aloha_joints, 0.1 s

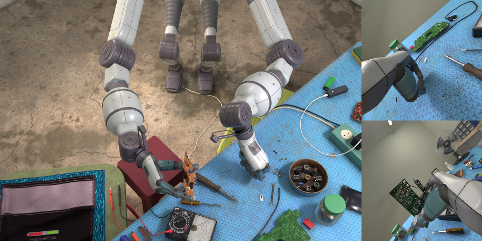R joints 109 11 -44 41 132 -29 -5, 1138 41 165, 12 99 -5, 97 -11 20, 69, tips 21 -5 154, 21 119 155, 8 49 133. L joints 110 25 -53 70 23 -100 69, 1011 257 19, -3 5 -100, -70 -71 -1, 0, tips 24 -46 133, 28 -66 135, 9 -55 85. Torso joints 169. Camera 1746 44 1397, -56 -3 -83, -6 100 0
[1.925, 0.438, -0.919, 1.223, 0.393, -1.744, 1.198, 0.00, 0.024, -0.046, 0.133, 0.028, -0.066, 0.135, 0.009, -0.055, 0.085, 1.904, 0.197, -0.773, 0.723, 2.300, -0.505, -0.093, 0.58, 0.021, -0.005, 0.154, 0.021, 0.119, 0.155, 0.008, 0.049, 0.133, 0.169]

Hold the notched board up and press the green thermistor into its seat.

[1.972, 0.415, -0.985, 1.158, 0.392, -1.749, 1.065, 0.00, 0.025, -0.049, 0.132, 0.028, -0.065, 0.134, 0.009, -0.054, 0.085, 1.904, 0.197, -0.773, 0.722, 2.300, -0.506, -0.093, 0.45, 0.022, 0.028, 0.156, 0.023, 0.086, 0.157, 0.007, 0.049, 0.132, 0.169]
